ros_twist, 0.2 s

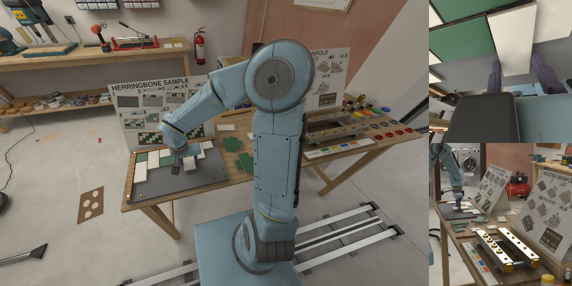R 384 204 41, 0 0 -100, -1 -100 0, 48. Base. Head -15 47. Camera 17 165 533, 66 -17 -73, -25 -97 0

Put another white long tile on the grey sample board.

twist: {linear: {x: -0.002, y: 0.002, z: -0.017}, angular: {x: 0.00, y: -0.02, z: 0.00}}
gripper: {position: 0.038}
cmd_vel: {linear: {x: 0.000, y: 0.000}, angular: {z: 0.00}}
head: {pan: 0.00, tilt: 0.00}
